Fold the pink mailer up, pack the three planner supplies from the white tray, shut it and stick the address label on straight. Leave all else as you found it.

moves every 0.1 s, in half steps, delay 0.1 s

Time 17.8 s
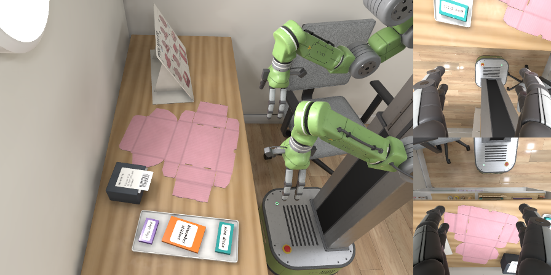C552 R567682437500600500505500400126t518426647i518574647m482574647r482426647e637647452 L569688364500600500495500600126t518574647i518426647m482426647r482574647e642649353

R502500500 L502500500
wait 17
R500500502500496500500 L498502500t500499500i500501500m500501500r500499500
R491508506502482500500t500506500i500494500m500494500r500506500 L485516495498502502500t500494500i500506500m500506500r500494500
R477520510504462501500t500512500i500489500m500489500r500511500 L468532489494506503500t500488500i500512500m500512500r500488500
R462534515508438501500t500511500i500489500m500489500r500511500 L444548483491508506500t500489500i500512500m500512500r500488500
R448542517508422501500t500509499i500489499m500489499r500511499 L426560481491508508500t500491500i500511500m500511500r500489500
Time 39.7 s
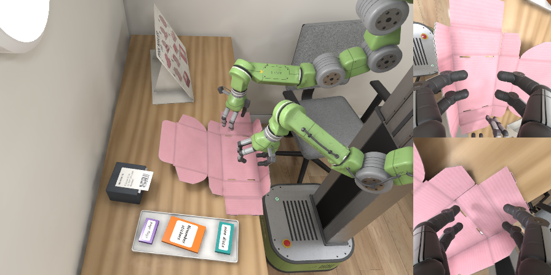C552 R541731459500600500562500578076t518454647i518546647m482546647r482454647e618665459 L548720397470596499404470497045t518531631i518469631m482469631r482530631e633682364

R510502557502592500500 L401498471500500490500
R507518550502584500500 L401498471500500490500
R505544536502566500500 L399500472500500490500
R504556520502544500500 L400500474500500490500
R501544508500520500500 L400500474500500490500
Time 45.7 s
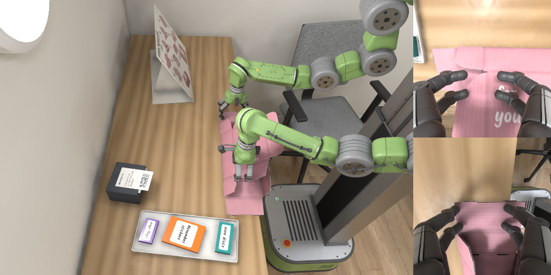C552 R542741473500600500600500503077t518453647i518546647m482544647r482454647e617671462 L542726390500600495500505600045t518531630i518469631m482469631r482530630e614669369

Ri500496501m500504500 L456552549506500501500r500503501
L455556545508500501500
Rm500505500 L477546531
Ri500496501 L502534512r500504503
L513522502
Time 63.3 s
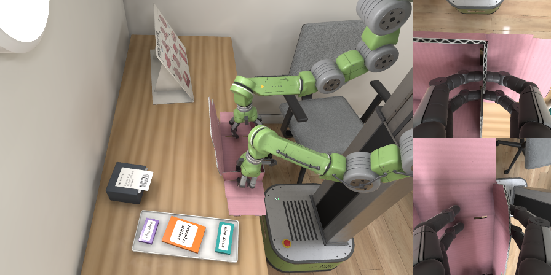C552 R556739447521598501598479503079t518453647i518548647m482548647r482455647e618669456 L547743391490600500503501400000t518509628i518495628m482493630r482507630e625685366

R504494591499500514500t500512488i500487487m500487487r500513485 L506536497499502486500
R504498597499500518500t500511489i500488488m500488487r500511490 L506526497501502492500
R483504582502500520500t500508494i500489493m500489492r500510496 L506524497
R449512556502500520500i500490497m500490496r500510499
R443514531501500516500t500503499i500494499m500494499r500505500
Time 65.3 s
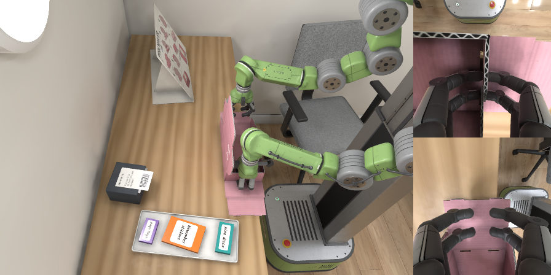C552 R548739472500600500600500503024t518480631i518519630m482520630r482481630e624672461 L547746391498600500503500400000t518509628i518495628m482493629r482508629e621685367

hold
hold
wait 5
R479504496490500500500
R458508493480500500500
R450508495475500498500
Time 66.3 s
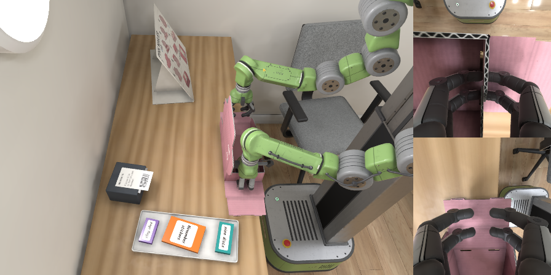C552 R547739472500600497600500503024t518480631i518520630m482520630r482481630e622675461 L547746391498600500503500400000t518509628i518495628m482493629r482508629e621685367

R450508493473500499500
R452508493474500501500
R452508493474500501500
R452508493476500500500
R455506490476502500500
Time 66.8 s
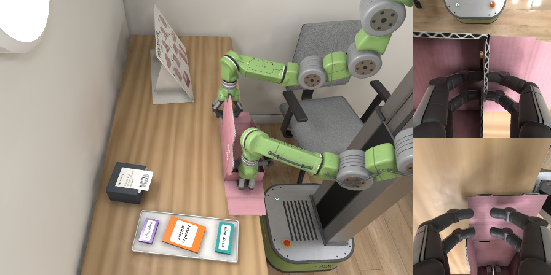C552 R534742469501596473600500503024t518480631i518520630m482520630r482480630e607673467 L547746391498600500503500400000t518509628i518495628m482493629r482508629e621685367

R477504472
R504500455
R544500461 L506524497
R571500479502500502500
R577500474512500500500
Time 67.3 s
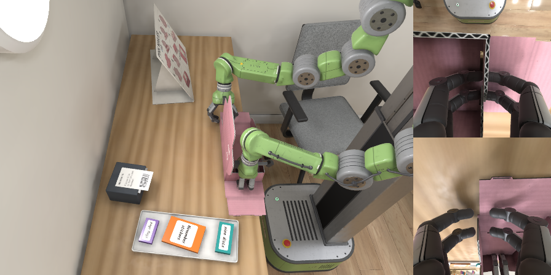C552 R534742462501593463600500502024t518480631i518520630m482520630r482480630e610675465 L547746391499600500503500400000t518509628i518495628m482493629r482508629e621685367

R564498460524500500500
R542496441531500500500
R524498431533500500500
R505502440529500503500
R496508456526500507500
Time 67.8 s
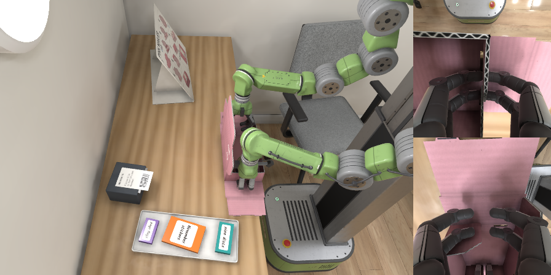C552 R546741451499599484600501502024t518480631i518520630m482520630r482479631e623677459 L547746391499600500503500400000t518509628i518495628m482493629r482508629e621685367

R495508472516500507500r500501500
R496506487505498507500
R501504516
R508502541
R505494570i500501501
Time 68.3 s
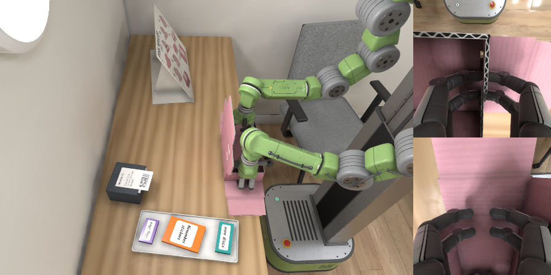C552 R546742446493600496600507502024t518480631i518519630m482520630r482481630e626678458 L547746391499600501503501400000t518509628i518495628m482493629r482508629e621685367

R502488589500500502500m500501501
R501492593500500510500i500501500m500502501r500499500
R506500588501500518500
R532506563502502520500
R559506534501502518500
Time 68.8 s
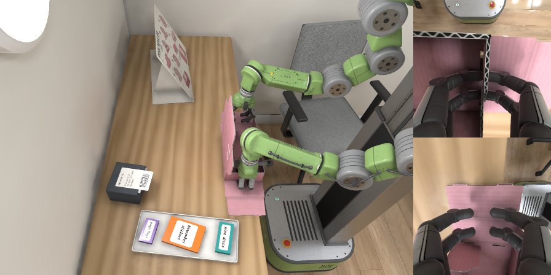C552 R547741468486599495599514502025t518480631i518520631m482520631r482480631e632678459 L547746391499600500503500400000t518509628i518495628m482493629r482508629e621685367

R572506505501500514500
R568504485501500508500m500499500
R542504462
R498502500500500498500 L496502501500500500500
hold
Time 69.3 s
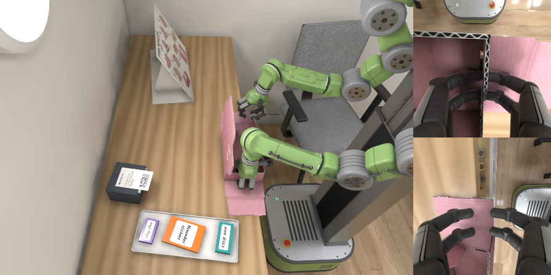C552 R559742472476597495597524502025t518480631i518521631m482520631r482480631e648678456 L547746391499600500503501400000t518509629i518495629m482493630r482507630e621685367

L498504500
hold
hold
hold
hold
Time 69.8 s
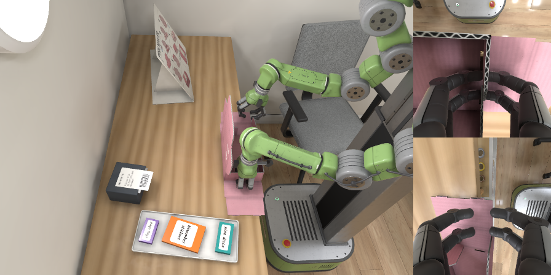C552 R558742472476597495597524502025t518480631i518521631m482520631r482480631e648678456 L547746391499600500503500400000t518509629i518495629m482493630r482507630e621685367

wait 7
L502504498
R496500499 L498504498 B498500500
R490500500 L491504498 B495500500
R486498499 L487504496 B492500500
R483498497 L483504497 B490500500
R479498498 L479504498 B488500500
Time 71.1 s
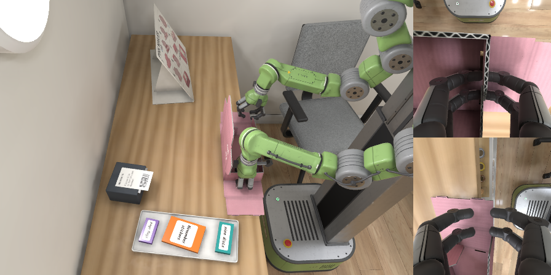C552 R558742472477597495597523502025t518480631i518521631m482520631r482480631e648678457 L546746391499600500503500400000t518509629i518495629m482493630r482507630e621684368

R475500498 L475504496 B486500500
R471500499 L473504497 B485500500
R473498499 L475504496 B486500500
R475498498 L477504496 B487500500
R477500498 L479504498 B488500500
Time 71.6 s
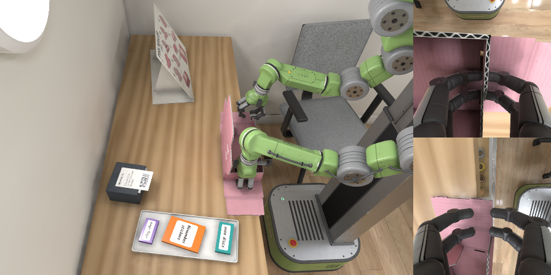C552 R558742472477597495597523501025t518480631i518521631m482520631r482480631e648679459 L546746391499600500503500400000t518509629i518495629m482493630r482507630e621682369

R481500497 L483504497 B490500500
R487500498 L489504498 B493500500
R493500497 L496504499 B496500500
L500504498
hold
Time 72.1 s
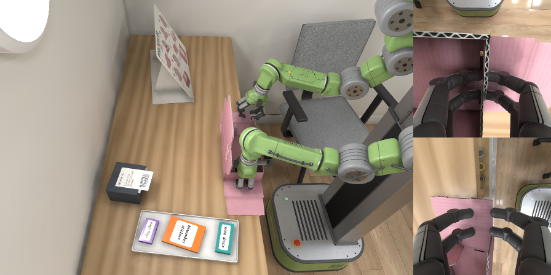C552 R558742472477597495597523502025t518480631i518521631m482520631r482480631e648679460 L546746391499600500503500400000t518509629i518495629m482493630r482507630e622681370

hold
R508498499 L508512499
R512498498 L514522497500500498500
R513500496502502502500 L516524497499500496500
R513502492
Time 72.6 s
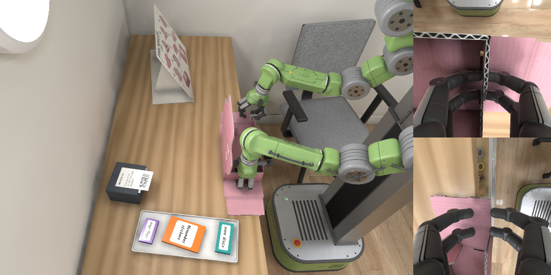C552 R559741472476597495597524502025t518480631i518521631m482520631r482480631e650679459 L546746391498600500503501400000t518509629i518495629m482493630r482507630e622681370

R509502470
R501502451
R476500458501500496500
R450500473502500491500
R443500478502500487500
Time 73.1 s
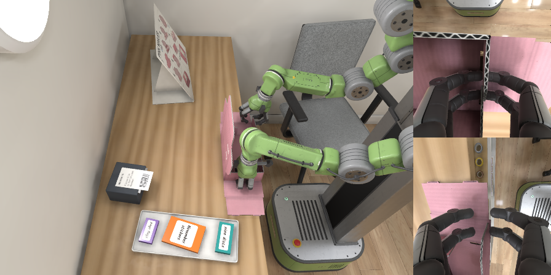C552 R558742463478597497597522501025t518480631i518521631m482520631r482480631e646680460 L547746391498600500503500400000t518509629i518495629m482493630r482507630e622681370

R450500473501500486500
R459500463503500485500m500500499
R469500455501500486500
R483498452497500486500m500499499
R493496452495500485500
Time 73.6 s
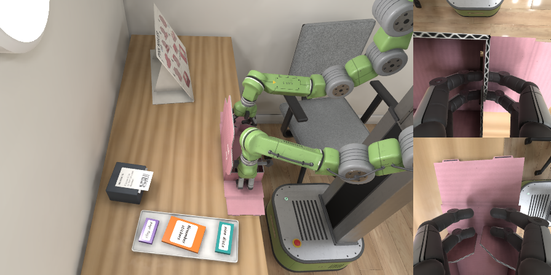C552 R547743454491600499600509501025t518480631i518521631m482521631r482480631e628677458 L547746391498600500503500400000t518509629i518495629m482493630r482507630e622681370

R502498455496500487500
R507500452496500489500
R509502460500502490500m500497499
R511504472502504491500m500499500 L512522500
R508502486503502495500
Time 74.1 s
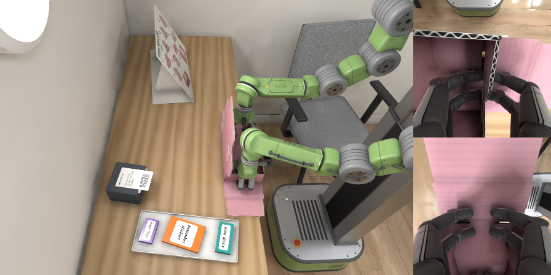C552 R548743444502600496600498503025t518480631i518521631m482518630r482481630e623675456 L547746390498600501503501400000t518510629i518495628m482493629r482508629e622681370

R506502499m500502501
R498500521500502502500m500504501r500498501
R490498545501502506500
R489496561505500505500m500504501
R493494562507500503500
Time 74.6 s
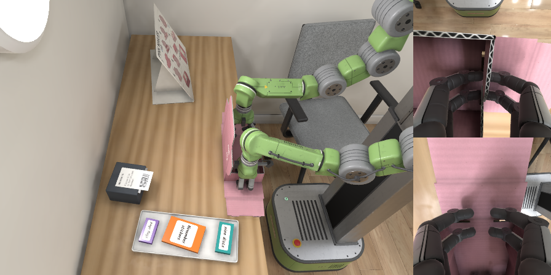C552 R547743448501600496600499501025t518480631i518521631m482519630r482481631e623675457 L547746390498600501503501400000t518510629i518495628m482493629r482508629e622681370

R497494541506500501500m500501500
hold
Rm500499500r500501500
hold
hold
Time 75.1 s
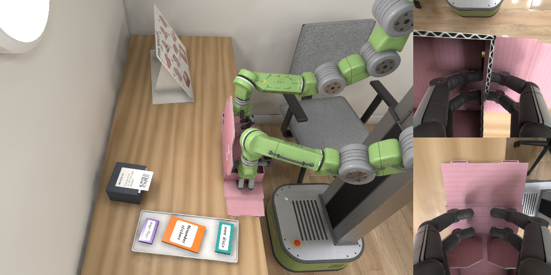C552 R546742457500600500600500502025t518480631i518521631m482521631r482479631e623675459 L547746390498600500503500400000t518510629i518495628m482493629r482508629e622681370

hold
R502500502
hold
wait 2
R527500534498506500500t500494500i500505500m500506500r500494500
R552500564494518499500t500489502i500510500m500511500r500489500
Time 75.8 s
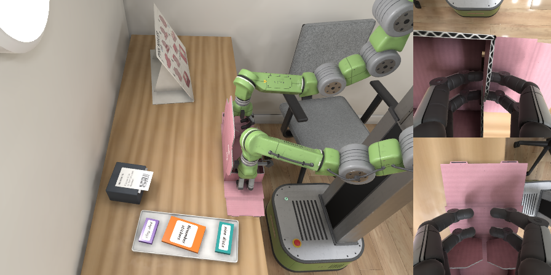C552 R547742457500600500600500501025t518480631i518521631m482520631r482480631e625675459 L547746390499600500503500400000t518510629i518495628m482493629r482508629e622681370

R562502560483552495500t500490501i500510500
R552500539476584490500
R544500529473598485500
R539498525472600479500t500499499
R534494528471598473500t500500499
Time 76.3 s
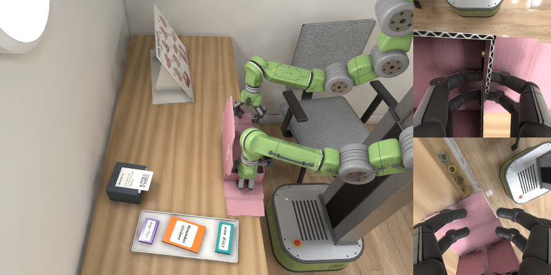C552 R561741469501598480581487442046t519469632i518531631m482531631r482470631e635678464 L547746390499600500503500400000t518510629i518495628m482493629r482508629e622681370

R530492529472596467500
R525490534472596460500
R518494533474586460500
R510516521483552473500
R504536501492518489500
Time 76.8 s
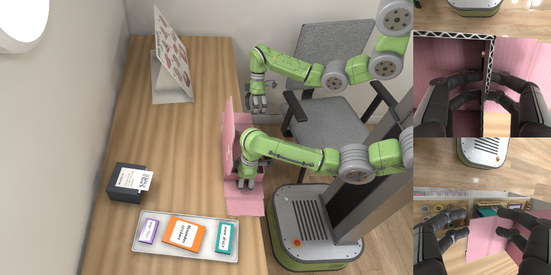C552 R567739476503590456509456411046t519469631i518531631m482531631r482469631e633679468 L547746390499600500503500400000t518510629i518495628m482493629r482508629e622681370

R501540482496502499500
R500530467
R500516457498500500500
R502500455
R502482467510500500500e521494482 Le504506499
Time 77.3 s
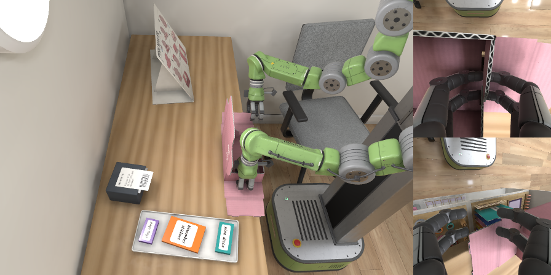C552 R567747471504587451500451413046t519469631i518531631m482531631r482469631e633681468 L547746390499600500503500400000t518510629i518495628m482493629r482508629e622681370

R499466482523500502500
R497456484529500501500
R495450483531500501500
R489448476531500501500r500500499
R486448466526498499500r500501499
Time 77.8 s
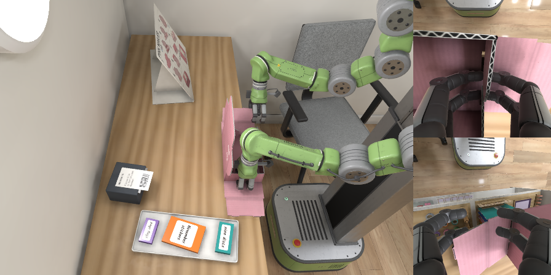C552 R567738465503595469499469405046t519469631i518531631m482531631r482468631e639679463 L547746390498600500503500400000t518510629i518495628m482493629r482508630e622681370

R484450456520498498500
R483454450516500499500
R483458442r500503499
R482464434
R483472428
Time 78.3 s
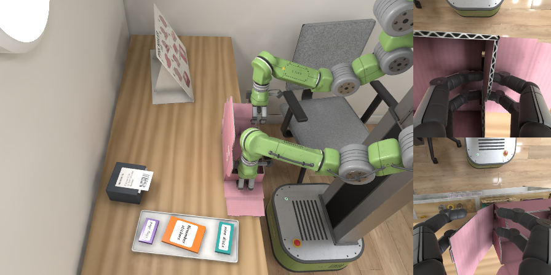C552 R562725452503599487499487401046t519469631i518531631m482531631r482467631e635675459 L547746390498600501503501400000t518510629i518495628m482493629r482508630e622681370

R486482423r500503499
R489494419r500503499
R489500427r500503499
R487492484r500504499
R487484551r500507499
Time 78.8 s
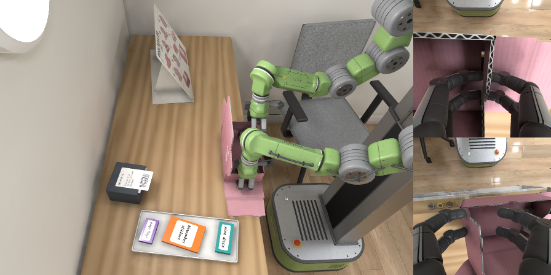C552 R559722433504599487499487401047t519468631i518531631m482531631r482465631e630675456 L547746390498600500503500400000t518510629i518495628m482493629r482508630e622681370

R486484590492498501500
R486486600486498501500t500501500
R482482601480500500500t500501500
R479478597473500499500r500499500
R477484598469500499500t500499500r500498501
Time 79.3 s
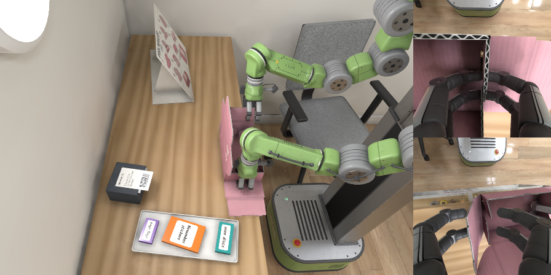C552 R555717456503597474499474403046t519470631i518531631m482531631r482472630e626671464 L547746391498600500504501400000t518509629i518495629m482493629r482508630e622681370

R476496600470500501500t500499500
R475520596472500501500e452482558
R475540584478500500500r500499500e453486555
R485532552488500500500
hold
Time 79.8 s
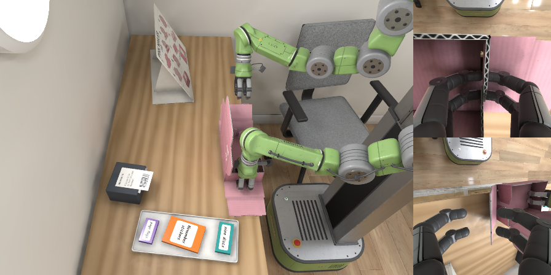C552 R548720479504586450500450413046t519469631i518531631m482531631r482469631e614667477 L547746391498600500504500400000t518509629i518495629m482493629r482508629e622682370

R502500500
hold
hold
hold
hold
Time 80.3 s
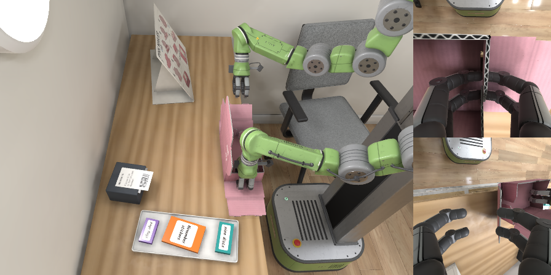C552 R548721480504587450500450413046t519469631i518531631m482531631r482469631e615667477 L547746391498600500504500400000t518509629i518495629m482493629r482508630e622682370

R500502498
hold
hold
hold
R481542508500496502500 Lt500488493i500518488m500519487r500479487
R465578510501494504500 Lt500487492i500521486m500522485r500476484
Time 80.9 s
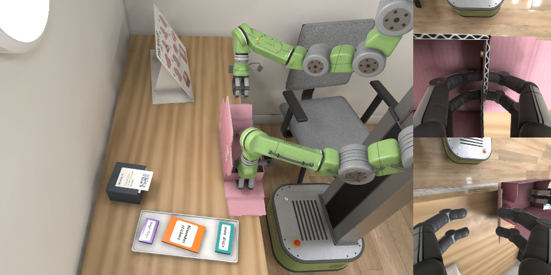C552 R548721480504587450500450413046t519469631i518531631m482531631r482469631e615667477 L547746391498600500504500400000t518509629i518495629m482493629r482508630e622682370

R472556483 Lt500486492i500521485m500522484
R493512448
R504482432509502506500
R505470430516504511500
R503474428521506516500 L512522498
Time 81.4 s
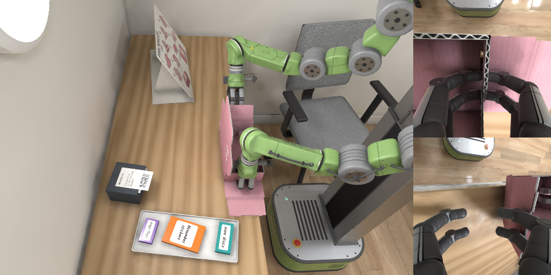C552 R543729471501589454504454411046t519469631i518531631m482531631r482469631e616673471 L547746391499600500504500400000t518509629i518494629m482493629r482508629e622682370

R503486428521506516500
R503502428514504512500
R503514430
R503522430
R504520432
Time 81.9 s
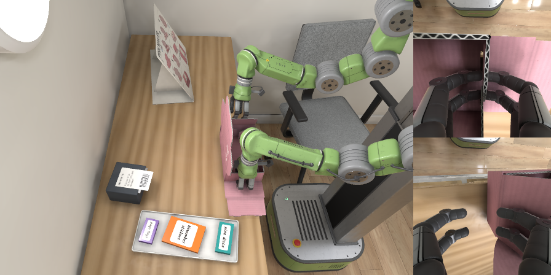C552 R544728454491594466504466406045t519469631i518530630m482531631r482469631e625677463 L547746391499600500504500400000t518509629i518494629m482493629r482508629e622681370

R503516438
R504520444i500506504
R504530465502502502500i500508505
R502538487505502505500t500501500i500501504m500497500r500503500
R502532498509504515500t500507500i500500502m500495500r500505500
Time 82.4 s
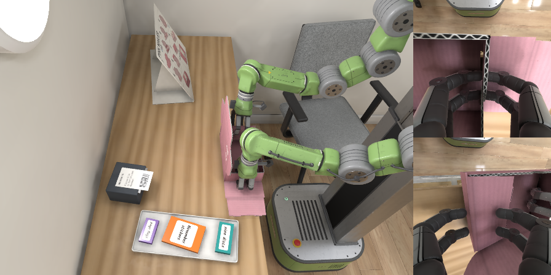C552 R544732440491594466504466406045t519469631i518530629m482531631r482469631e627679460 L547746391499600500504500400000t518509629i518494629m482493629r482508629e622681370

R500520502513508524500t500499500i500500501m500495500 Lt500490494i500517490m500517489r500481489
R500514502513508528500m500495500r500499500 Lt500496498i500506497m500507497r500493497
R498514502514508530500t500501500i500499500m500499500r500501500 Lt500501500i500500501m500500501r500499500
R497512507514508530500t500506499i500493498m500495498r500506498 Lt500501500i500499500m500499500r500501500
R498512509514506530500i500492498 Lt500502500i500498500m500498500r500502500
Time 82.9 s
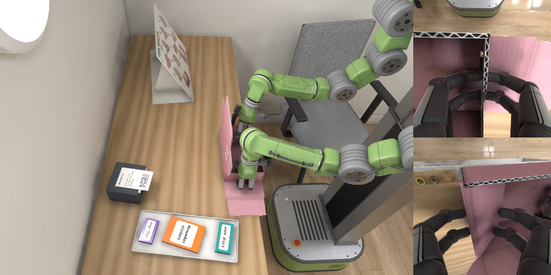C552 R543738440468592478504478402047t519470631i518532631m482525631r482472631e641684459 L547746391499600500503500400000t518509628i518494628m482493629r482508629e622682370

R497510507514504532500 Lt500503501i500497501m500497501r500503501
R499508504514504532500t500503499i500494499m500497499r500504499 Lt500507502i500491502m500491502r500507502
R498506502514504530500t500503499i500495499m500497499r500504499 Lt500515504i500482503m500483503r500515503
R498506502514504530500t500503499i500494499m500496499r500505499 Lt500522505i500475503m500476503r500522503
R498508500516502532500t500504499i500493498m500495499r500507498 Lt500522505i500474503m500475503r500523503
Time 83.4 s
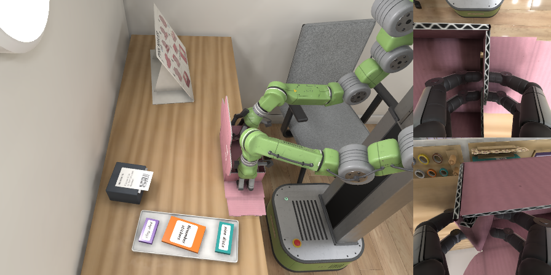C552 R542739442446583489504490401034t519476629i518526629m482520629r482478629e652686460 L547746391499600500503500400008t518514627i518490627m482489627r482511627e622682370

R498508500514500530500t500505500i500492499m500494499r500508498 Lt500519505i500479503m500479503r500520503
R498504502508500519500t500505499i500493498m500494498r500509497 Lt500516505i500485503m500485502r500515503
R499502504t500505499i500493499m500494498r500511496 Lt500505503i500499503m500499503r500501503
R499502506t500506499i500493498m500494498r500512495 Lt500500502i500505502m500505502r500496502
R499502506t500506499i500492498m500494499r500512495 Lt500497502i500506502
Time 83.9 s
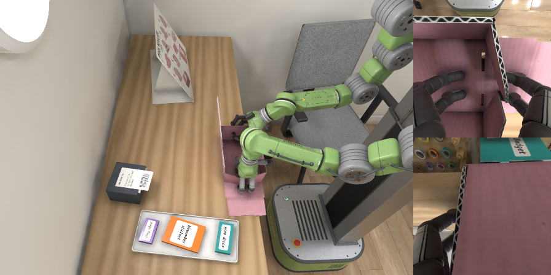C552 R541740443430572497504499400020t519482628i518518628m482512626r482483629e659687461 L547746391499600500503500400049t518532629i518466629m482466630r482533630e622681370

R499502506502500500500t500506499i500492498m500493498r500512495 Lt500496501i500506501m500507501r500494501
R499500506t500506499i500493498m500491496r500513494 Lt500495501
R499500504t500506499i500494499m500490496r500513494 Li500504501m500504501
Rt500506499i500492497m500489495r500514493 Lt500494499i500508498m500508498r500492498
Rm500487494 Lt500489496i500517494m500517493r500483493
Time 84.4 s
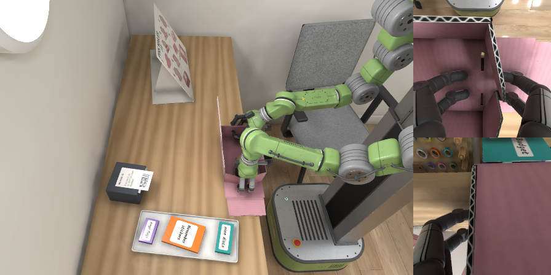C552 R541740444431572497504500400006t519488628i518510626m482510627r482488628e659687461 L547746391499600501503501400042t518528630i518470630m482471630r482529630e622681370

Ri500491495m500486492r500515491 Lt500484493i500524489m500524488r500475488
Rt500506497i500490494 Lt500486496i500519492m500519491r500480491
Rm500485491r500516490 Lt500494501i500508499m500507499r500492499
Rt500507497i500489493m500484490r500517489 Lt500496503i500498505m500498505r500502505
Rr500518488 Lt500499504i500494507m500496506r500504506
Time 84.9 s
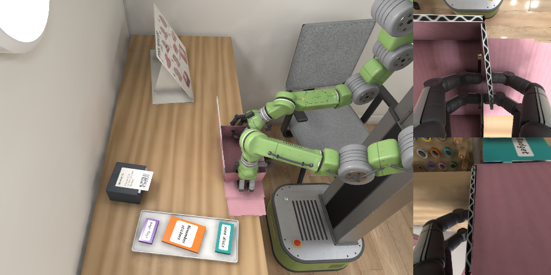C552 R541740444431572497504500400005t519488628i518509627m482509628r482488629e659687461 L548747390500600499503499400004t518514624i518494621m482492622r482508622e622682370

Rt500508496i500488492m500483489 Lt500499505m500497505r500503505
Ri500487491m500482488r500519487 Li500496504m500497504r500502504
R500502500t500509496i500486491r500520487 Lt500511505i500487505m500487505r500513505
R500508500i500486490m500481487r500520486 Li500486504m500486504r500514504
R500514500 Lt500511504i500487504
